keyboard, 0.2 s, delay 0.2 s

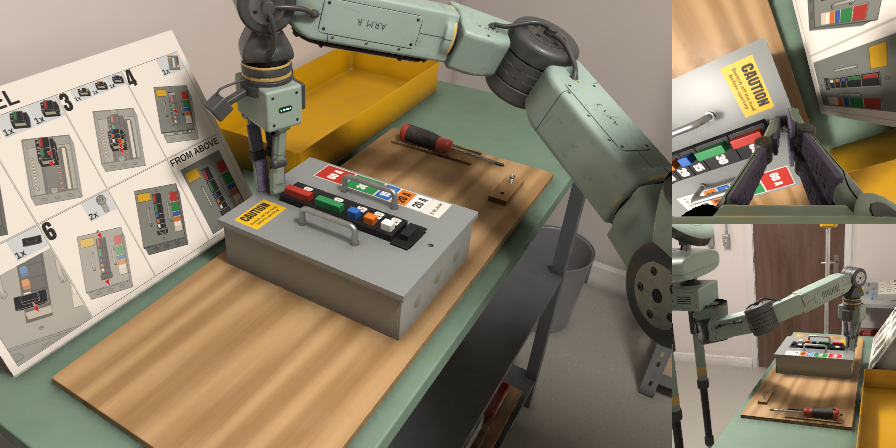R -87 443 761, 0 100 0, -57 0 82, 8. Base. Camera 548, 0 56 83, 100 0 0

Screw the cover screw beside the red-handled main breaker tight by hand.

> w3 e25
